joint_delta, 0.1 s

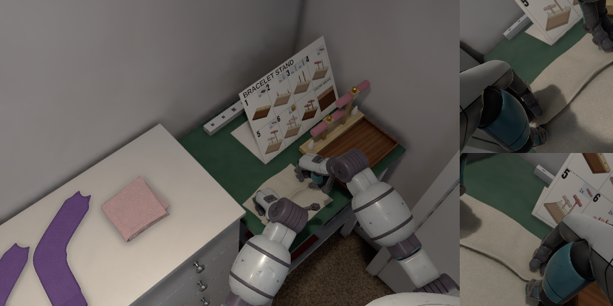R joints 33 20 -16 95 29 -72 -8, 722 -183 24, 0 -1 -100, 90 43 -1, 19, tips 22 38 153, 30 78 154, 6 78 155. L joints 34 12 -42 105 -8 -91 54, 633 -9 23, -1 0 -100, -97 -23 1, 19, tips 21 -38 153, 29 -78 154, 6 -78 155. Torso joints 539. Base. Camera 52 279 1364, 53 -14 -83, -26 -97 0

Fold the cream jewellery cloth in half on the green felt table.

R500500500500500500500504t500498500i500501500m500501500 L500500500500500500500503t500502500i500499500m500499500 B500500500
